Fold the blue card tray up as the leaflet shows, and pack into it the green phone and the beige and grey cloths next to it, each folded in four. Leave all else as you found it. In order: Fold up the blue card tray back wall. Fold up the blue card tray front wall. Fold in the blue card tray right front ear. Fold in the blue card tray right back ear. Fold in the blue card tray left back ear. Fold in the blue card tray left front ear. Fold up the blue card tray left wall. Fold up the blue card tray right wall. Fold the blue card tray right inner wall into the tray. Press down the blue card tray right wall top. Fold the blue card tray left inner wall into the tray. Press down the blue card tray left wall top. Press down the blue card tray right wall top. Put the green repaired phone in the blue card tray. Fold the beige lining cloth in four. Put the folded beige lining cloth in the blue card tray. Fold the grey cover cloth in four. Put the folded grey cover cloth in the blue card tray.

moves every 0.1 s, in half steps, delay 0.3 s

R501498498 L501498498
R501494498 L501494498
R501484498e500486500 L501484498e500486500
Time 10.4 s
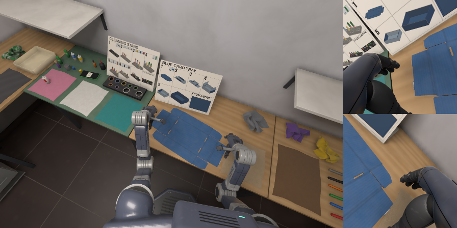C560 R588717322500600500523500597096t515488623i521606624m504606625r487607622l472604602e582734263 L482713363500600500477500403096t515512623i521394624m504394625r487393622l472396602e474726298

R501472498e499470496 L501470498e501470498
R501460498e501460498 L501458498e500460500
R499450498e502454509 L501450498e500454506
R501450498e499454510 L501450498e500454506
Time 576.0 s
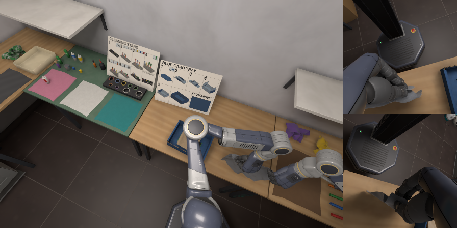C560 R630689279514591539434538435000t514546622i522555625m504557625r487552622l473554610e693654233 L587689298491587548518454587000t514457626i520449626m504450627r487453622l473452609e528637312

hold
hold
hold
hold
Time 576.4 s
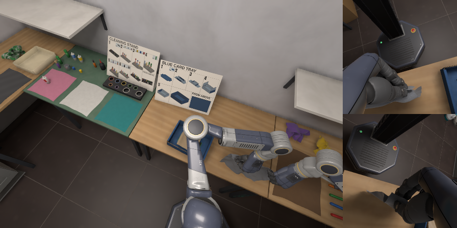C560 R630689279514591539434538435000t514546622i522555625m504557625r487552622l473554610e693654233 L587689298491587548518454587000t514457626i520449626m504450627r487453622l473452609e528637312

hold
hold
hold
R501504502 L499504502
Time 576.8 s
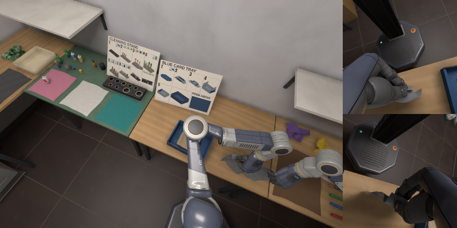C560 R630689279514591539434538435000t514546622i522555625m504557625r487552622l473554610e693654233 L587689298491587548518454587000t514457626i520449626m504450627r487453622l473452609e528637312

R502510507 L502510507
R504514514502500501500 L505516512502500499500
R507518519502500499500 L507520517
R510518524502500499500 L508520521502502499500
R512518529504500499500 L509518526504502499500
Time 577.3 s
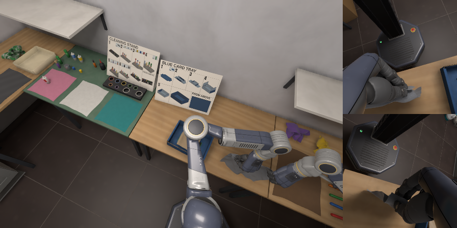C560 R631691280514591539434538435000t514546622i522555625m504557625r487552622l473554610e693655233 L588690299490587548518454587000t514457626i520449626m504450627r487453622l473452609e528638313

R512516531504500499500 L512516529
R512514531505500497500e495502509 L512514531503502497500e506506502
R514514531e495500509 L512512531503502497500e506500500
R514512531502500499500e495506511 L514512531505500497500
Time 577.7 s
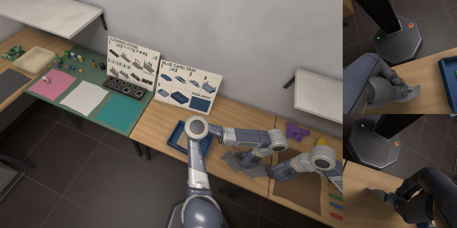C560 R634695287515590541434540436000t514546622i522555625m504557625r487552622l473554610e692658235 L591695305491586551519451585000t514457625i520449626m504450627r487453622l473452609e530641314

R514512531504500499500e495504509 L515512532
R514512531505500497500 L515512534502502499500
R514512531 L514514531502502499500
R514512531504500499500 L514516531505502497500
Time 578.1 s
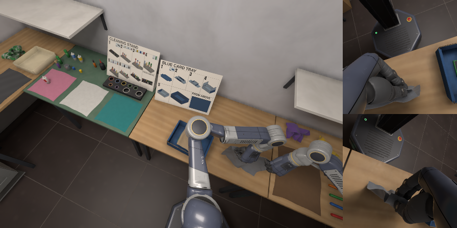C560 R636698294516589543435542437000t514546622i522555625m504557625r487552622l473554610e691658236 L594698312493585553518449584000t514457625i520449626m504450627r487453622l473452609e531641314

R514514529505500497500 L514516531505502497500
R514516529505500497500 L512516531505502497500
R512518529505500497500 L510518530505502497500
R513520527505502497500 L510518530505502497500
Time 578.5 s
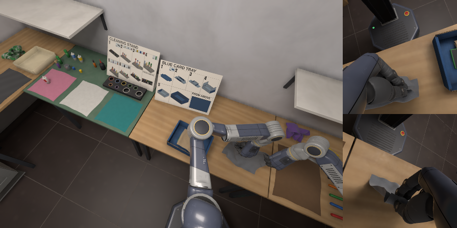C560 R640701302517588545435544438000t514546622i522555625m504557625r487552622l472554610e690659239 L597701320495583555519447583000t514457625i520449626m504450627r487453622l473452609e534644314

R513520527505502497500 L510518530e513506500
R512520529504500499500e496502507 L510520530504502499500
R512520529504500499500e494506507 L510522528505502497500
R513520527507500498500e493512510 L511522526505502497500
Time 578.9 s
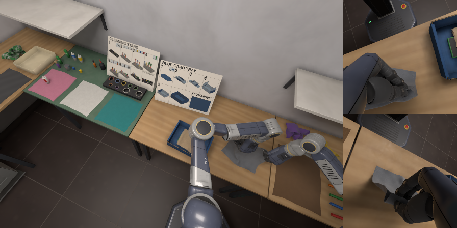C560 R643706309519585548436548440000t514546622i522555625m504557625r487552622l472554610e689662241 L601706328497582557519444581000t514457625i520449626m504450627r487453622l473452609e536647314

R511522526507500498500e493512510 L511524526505502497500
R511522526505500497500e493508510 L511526526505502497500
R511524526505500497500 L511524526505502497500
R511522526505500497500 L511522526505502497500
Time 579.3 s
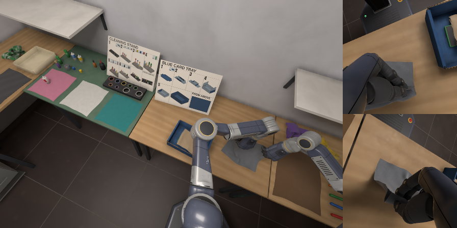C560 R646711316520583552436551442000t514546622i522555625m504557625r487552622l472554610e688664243 L604711335498580560519441578000t514457625i520448626m504450627r487453622l473452609e539649315

R509522526505500497500 L509522526505502497500
R511524526507500498500 L510522524505502497500
R508522521 L508520521505502497500
R507520519504500499500 L507520519505502497500
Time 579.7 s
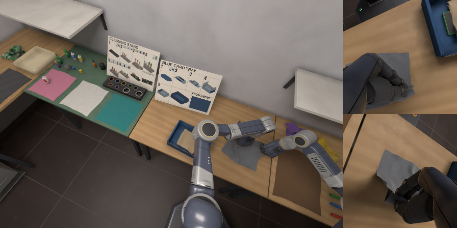C560 R649717323521581554438554444000t514546622i522555625m504557625r487552622l472554610e686666245 L606717341500578563519438576000t514457625i520448626m504450627r487453622l473452609e542653315

R504514514 L506514514
R503510509502500499500 L504510507502500499500
hold
hold
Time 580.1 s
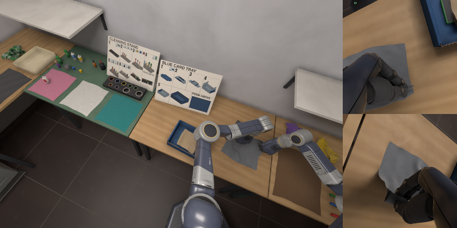C560 R651721327522579557438556445000t514546622i522556625m504557625r487552622l472554610e684669247 L608721346502576565519436574000t514457625i520448626m504450627r487453622l473452609e544655314

hold
hold
R496498493500502500500 L495500494
R494500486 L493500489499502498500
R492500479499502502500 L491500483497502497500
